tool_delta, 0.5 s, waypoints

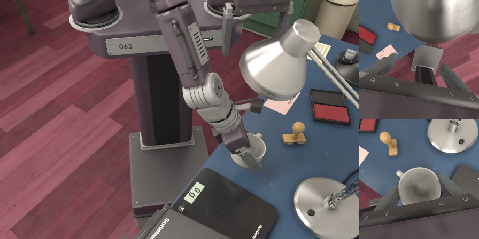R 176 667 487, 50 86 6, 13 -1 -99, 87. L 162 440 621, 0 100 0, -99 0 -14, 110. Camera 746, -1 74 67, 100 1 0

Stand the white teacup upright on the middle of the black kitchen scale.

R456590468484499531490 L500501500500500500500
